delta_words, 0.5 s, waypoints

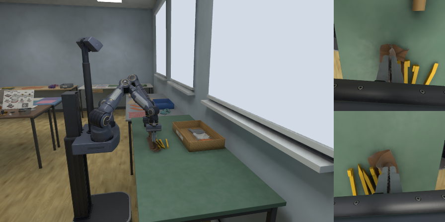R -100 592 1428, -1 100 0, -98 -1 -20, 2. L -152 600 1668, -2 100 0, 98 2 20, 3. Base. Camera 688, 0 25 97, 100 0 0

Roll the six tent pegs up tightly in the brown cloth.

R left 40 near 10 tipright 1 close 2 L left 35 up 5 near 5 tipaway 0 close 3 B500500500
